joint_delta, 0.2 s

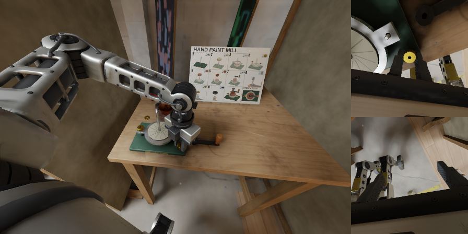R joints 18 130 -22 131 121 -67 20, 269 -380 155, 0 0 -100, 0 -100 0, 110. L joints 101 39 -110 122 -89 75 62, 352 125 42, 0 0 -100, -33 -94 0, 23. Torso joints 372. Base. Head 25 42. Camera 116 35 411, 67 31 -67, 42 -91 0

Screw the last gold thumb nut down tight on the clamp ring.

L520511518493532521618488 B500500500 E500500
